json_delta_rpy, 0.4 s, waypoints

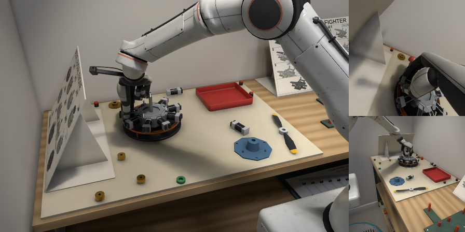R 719 392 71, 3 11 -99, 98 -22 1, 18, tips 21 48 176, 33 87 178, 9 87 177, -15 61 80, -32 60 72. Base. Camera -244 506 628, 82 -24 -52, -30 -95 -2

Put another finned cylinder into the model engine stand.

{"arm": {"position": {"x": -0.2, "y": 0.0, "z": -0.1}, "rotation": {"roll": 0.7, "pitch": -0.2, "yaw": 0.0}, "grip": 0.17, "thumb": {"thumb_x": -0.2, "thumb_y": -2.6, "thumb_z": 0.4}, "index": {"index_x": 0.2, "index_y": 2.8, "index_z": 0.3}, "middle": {"middle_x": 0.2, "middle_y": 2.7, "middle_z": 0.4}, "ring": {"ring_x": -0.3, "ring_y": 0.4, "ring_z": -0.2}, "little": {"little_x": 1.1, "little_y": 0.0, "little_z": 0.4}}, "base": {"forward": 0.0, "left": 0.5, "turn_left": 0.0}}
